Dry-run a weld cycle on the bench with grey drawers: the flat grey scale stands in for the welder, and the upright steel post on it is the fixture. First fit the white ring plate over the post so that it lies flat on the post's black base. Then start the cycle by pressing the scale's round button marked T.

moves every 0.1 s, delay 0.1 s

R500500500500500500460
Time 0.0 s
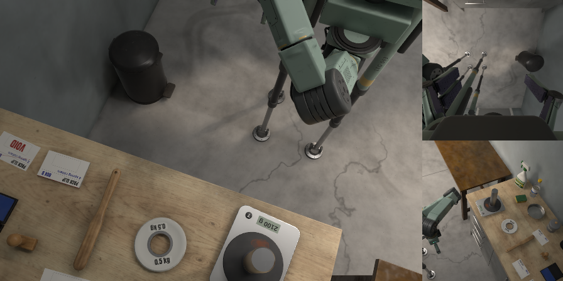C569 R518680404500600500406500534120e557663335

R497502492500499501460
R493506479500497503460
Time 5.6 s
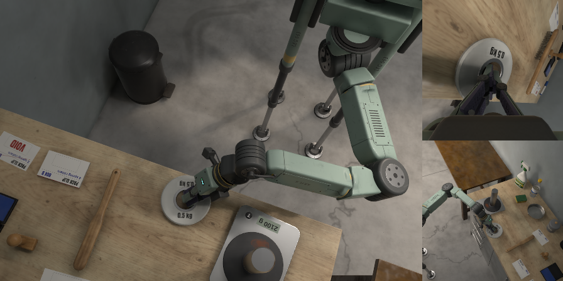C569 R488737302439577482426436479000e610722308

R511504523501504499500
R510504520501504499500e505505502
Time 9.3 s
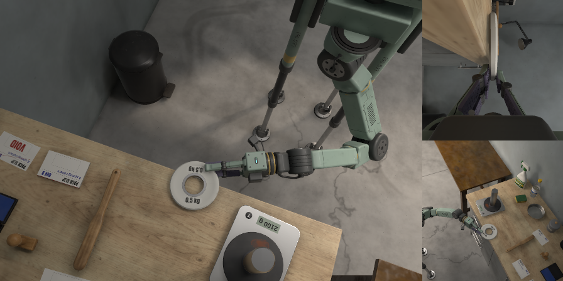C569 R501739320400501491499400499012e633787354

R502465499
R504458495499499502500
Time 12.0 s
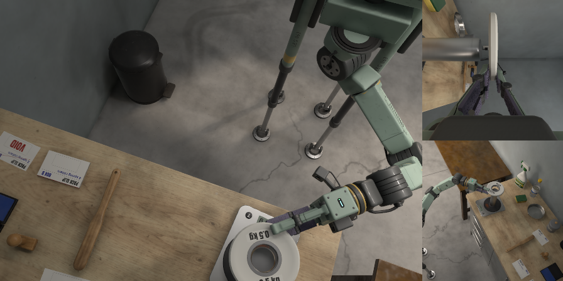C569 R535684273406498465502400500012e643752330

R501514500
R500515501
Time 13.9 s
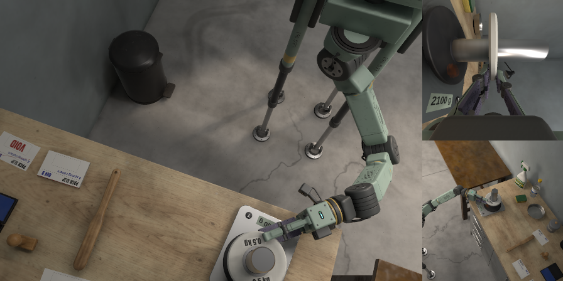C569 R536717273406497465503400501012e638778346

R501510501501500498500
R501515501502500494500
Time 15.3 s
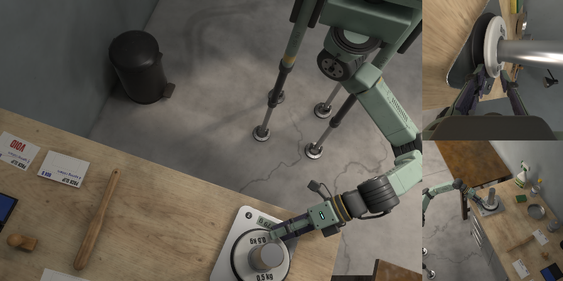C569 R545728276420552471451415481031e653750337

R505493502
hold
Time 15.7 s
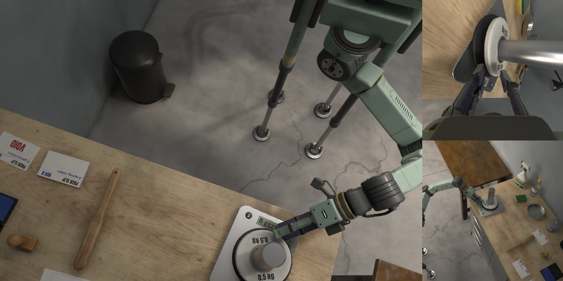C569 R546727277422555471449416480032e654748336

R501498501
R501500501499500500500
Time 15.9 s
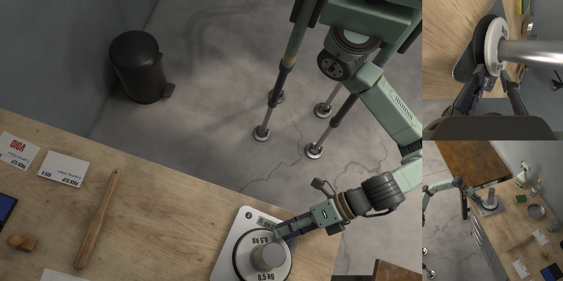C569 R546727277422555471449416480032e654748336

R501502501500500498500
R501503501501500496500
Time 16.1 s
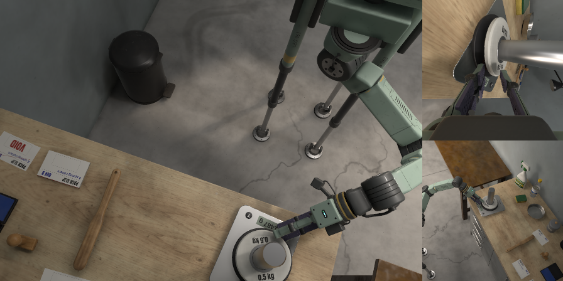C569 R546727277422555471448417480031e654748336

R502504502502500494500
R502504502502500492500
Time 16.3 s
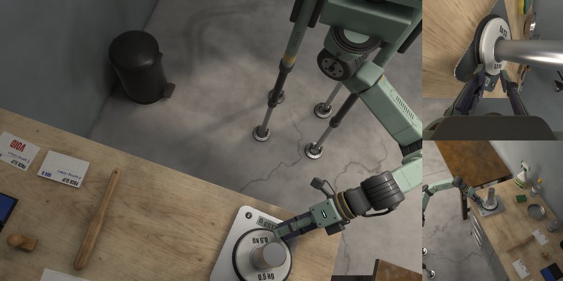C569 R547728277424559472445419479030e654745335

R502503503503500491500
R503502503503500491500
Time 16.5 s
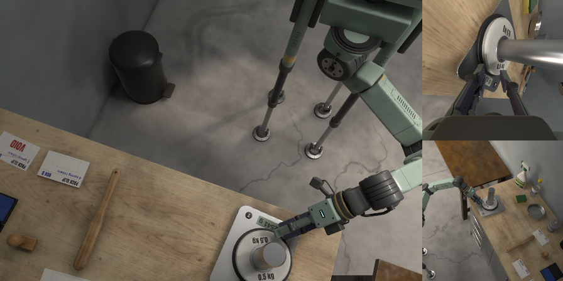C569 R547728278428564473440423477030e654741334

R504501503503500492500
R503500502502500494500
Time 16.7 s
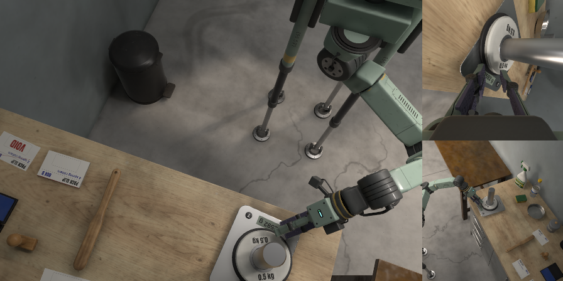C569 R548729278432569474435428476030e654737332

R502500502
R501500501
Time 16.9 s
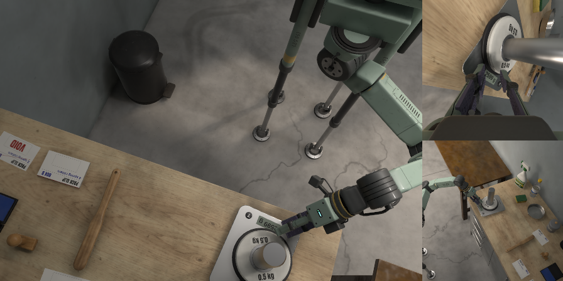C569 R548729279434571475434429475030e654736332

hold
hold
R491497507501499500470
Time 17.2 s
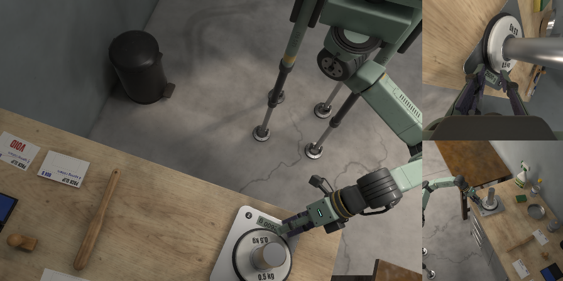C569 R548729279434571475434429475030e654736332

R483494514503498500500
R476493518504497500500
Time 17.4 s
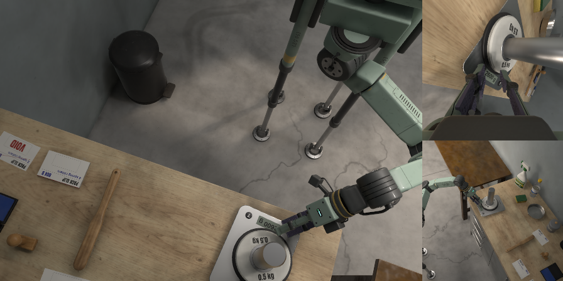C569 R546728281434571475434430474028e653734330

R475494518504496500500
R473495516504496500500
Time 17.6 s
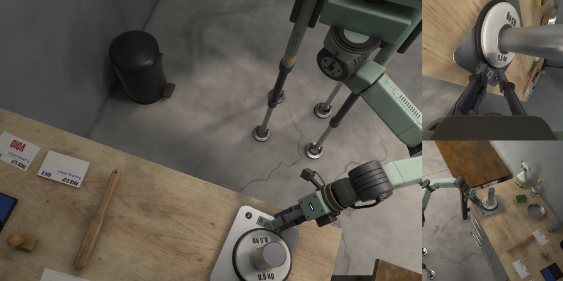C569 R541726284435572476435431470013e650731328

R473497513504496500500
R474501511504496500500
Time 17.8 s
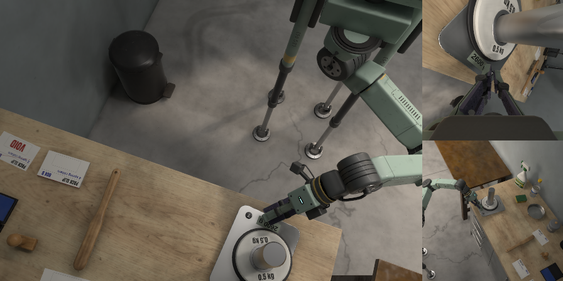C569 R535725287436573476436432466000e647728325

R476505510504497500500
R480509508503497500500e486500491
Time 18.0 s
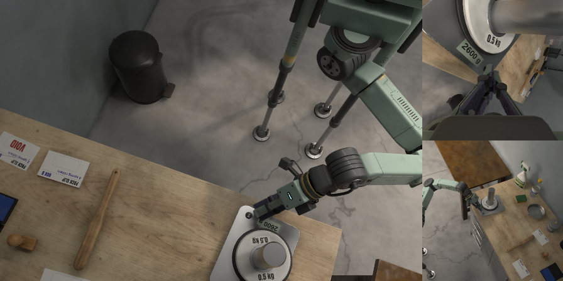C569 R530726290437574476436433462000e644726322

R485511506502497500500e490504494
R491513504
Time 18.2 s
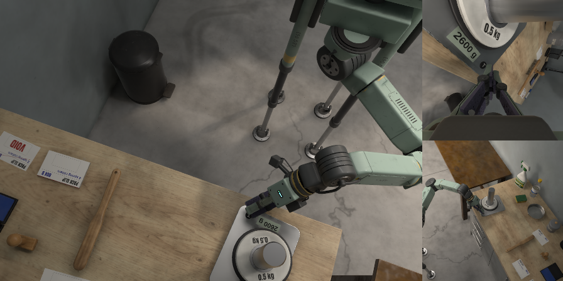C569 R526728291437574476437434459000e641727321

R497513502
R500514500
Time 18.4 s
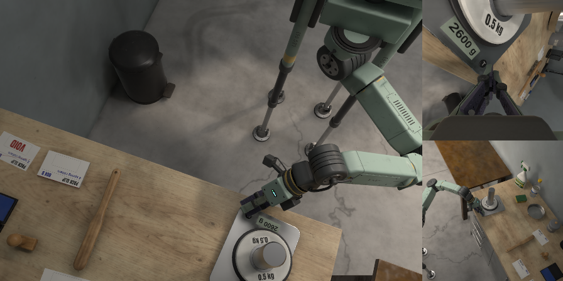C569 R524731292437574476438434458000e641728321

R500513500
R500508500
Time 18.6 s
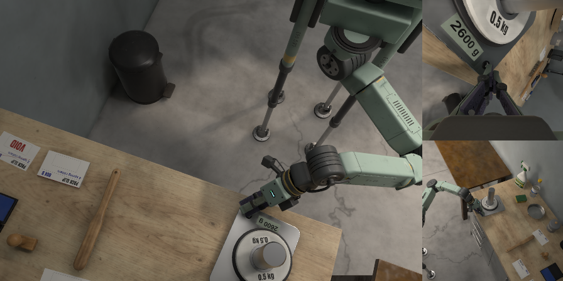C569 R524734292437574476438434458000e642730321

R500505500
R500499499
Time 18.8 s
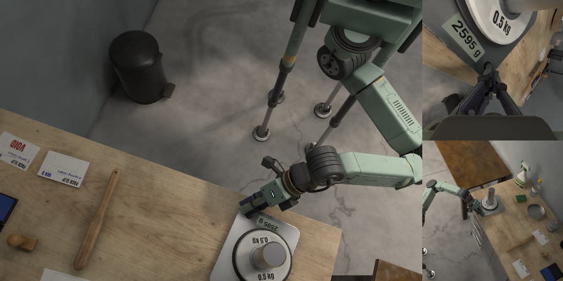C569 R524734292437573475438433459000e642730322

R501490500502500499500
R505479501
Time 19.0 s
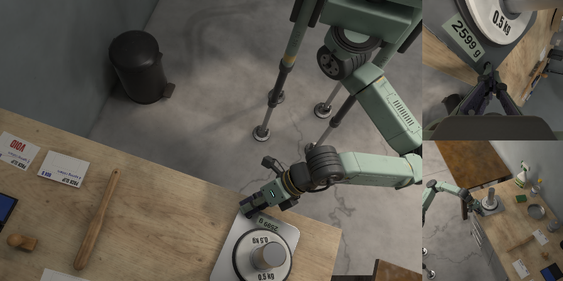C569 R524733292437574476438434459000e642729321

R508473503
R506481502
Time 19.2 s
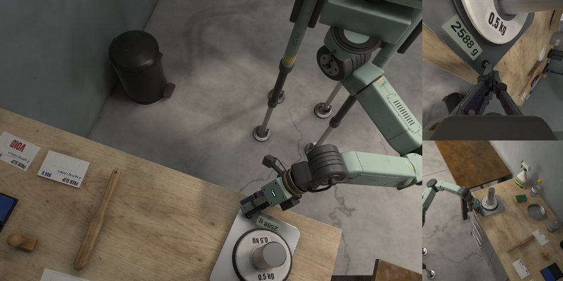C569 R526728292437574476438434458000e642725321

hold
hold
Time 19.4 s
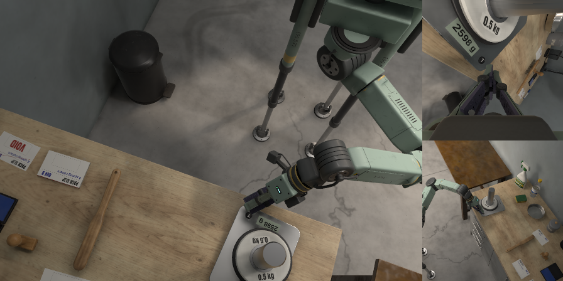C569 R527725293437574476438434458000e642724321

hold
hold
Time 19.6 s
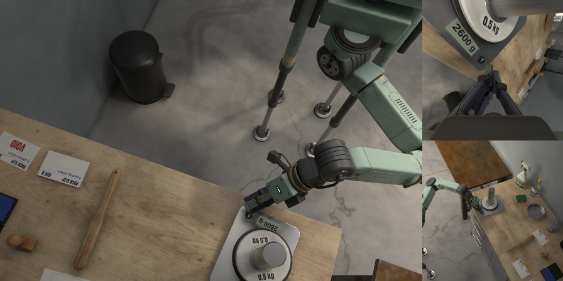C569 R527725293437574477438434458000e642724321

hold
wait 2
R509491503500500500540
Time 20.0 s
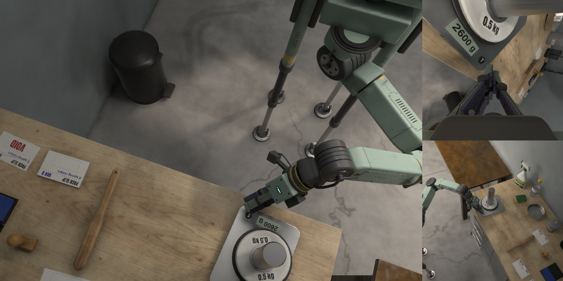C569 R527725293437574477438434458000e642724321

R518481507500500500540
R526473509500500500540
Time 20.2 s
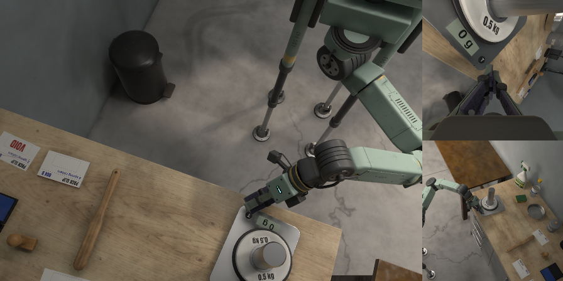C569 R529723293437574477438434458003e644723322

R528470510500500500540
R530468510500500500540
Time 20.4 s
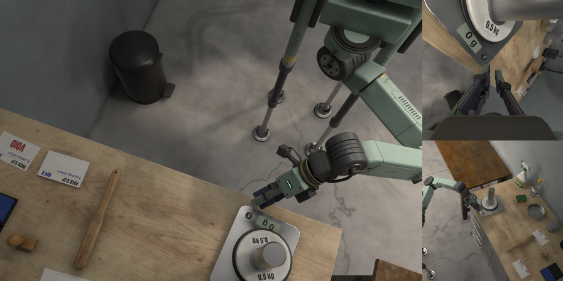C569 R534717296437574476438434458018e648720325

R530468511500500500540
R525473509500500500540
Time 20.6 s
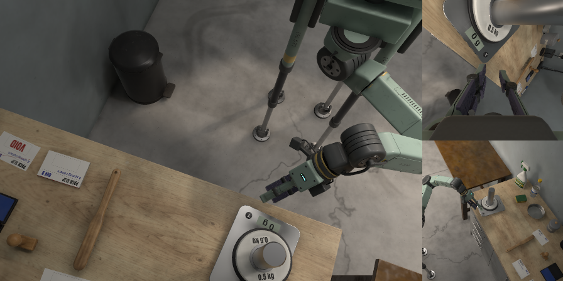C569 R541710298437574476438434458036e651718327

R519480507500500500534
R510489504
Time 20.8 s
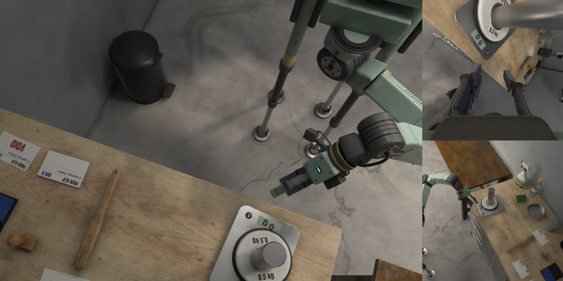C569 R546704300437574476438434458054e653716329

hold
R500500500
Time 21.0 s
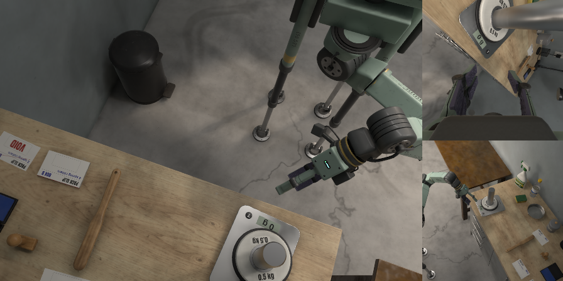C569 R548702301437574476438434458072e654715330

hold
hold
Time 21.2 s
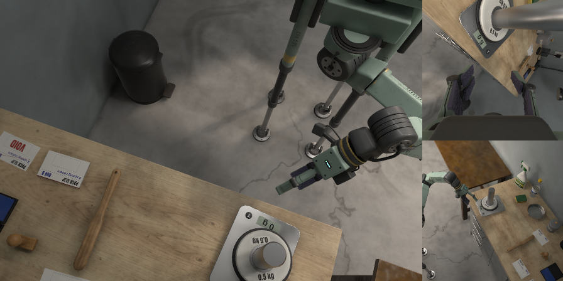C569 R548702301437574476438434458075e654715330

hold
hold
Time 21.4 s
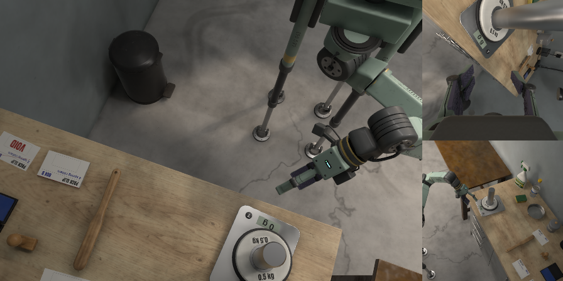C569 R548702301437574476438434458075e654715329

hold
hold
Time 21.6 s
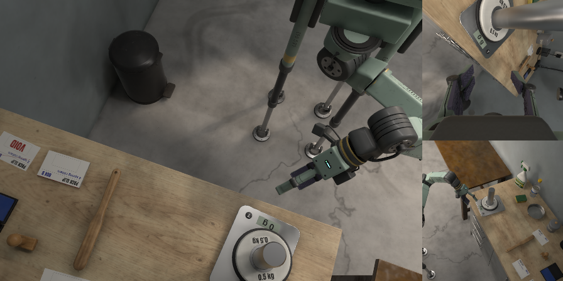C569 R548702301437574476438434458075e654715330

hold
hold
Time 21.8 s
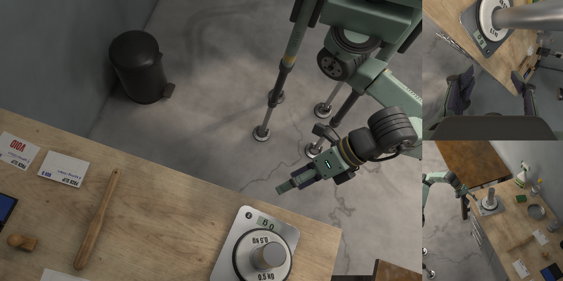C569 R548702301437574476438434458075e654715329

done
